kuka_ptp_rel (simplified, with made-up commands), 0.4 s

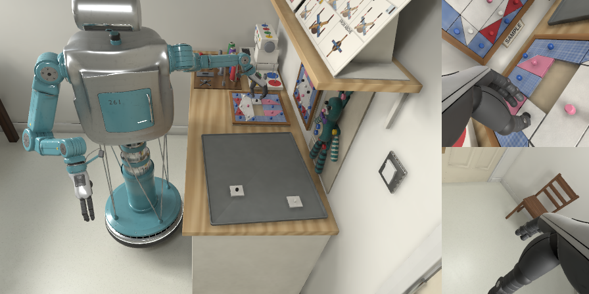R joints 12 26 -26 128 5 -88 36, 422 -185 47, 0 0 -100, 100 0 0, 96, tips 15 -12 123, 21 106 124, 4 106 125. L joints -51 13 89 82 77 -59 -33, -108 699 57, 0 1 -100, -54 -84 -1, 27, tips 15 -25 124, 24 -67 126, 7 -67 126. Torso joints 313. Base. Camera 1211 4 986, -69 26 -67, 30 95 6

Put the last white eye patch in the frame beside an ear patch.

R: PTP_REL {A1 0.01, A2 -0.02, A3 -0.04, A4 0.04, A5 -0.05, A6 -0.05, A7 0.01}
L: PTP_REL {A1 0.82, A2 -5.43, A3 -5.38, A4 22.45, A5 -11.68, A6 -1.51, A7 20.29}
L: GRIP(26.8)
